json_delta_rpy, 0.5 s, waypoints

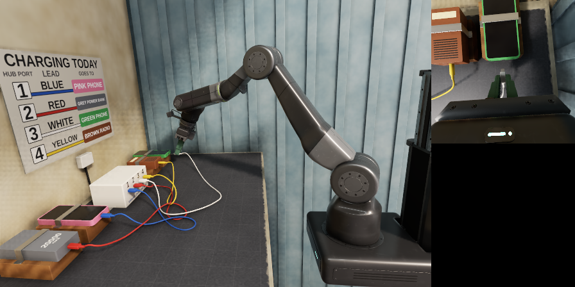R 686 -310 57, 41 -1 -91, 1 -100 1, 11. Base. Camera 329 733 371, 17 -95 -26, -99 -16 -7

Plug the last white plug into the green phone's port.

{"arm": {"position": {"x": 14.2, "y": -2.7, "z": 0.8}, "rotation": {"roll": 0.0, "pitch": -0.6, "yaw": 0.0}, "grip": 0.00}, "base": {"forward": 0.1, "left": 0.0, "turn_left": 0.0}}
